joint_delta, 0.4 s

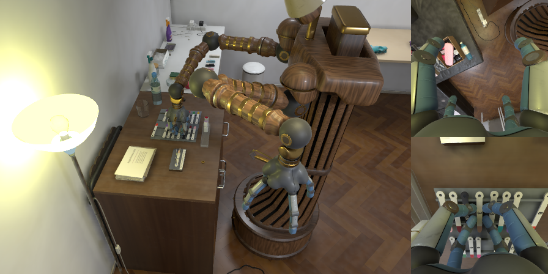R joints 20 89 -107 95 88 -73 119, 659 15 874, 0 0 -100, 73 -69 0, 25, tips 0 -22 179, 22 0 179, 0 23 179, -22 0 179. L joints 23 113 74 112 -117 -95 -29, 162 734 1255, 0 0 -100, 34 -94 0, 195, tips 0 110 179, 110 0 179, 0 -110 179, -110 0 179. Torso joints 319. Base. Camera 311 1361 2062, 10 -74 -67, -99 -14 0

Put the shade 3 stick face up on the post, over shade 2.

R500500500499500500499492t500503500i497500499m500496499r504500499 B500500500
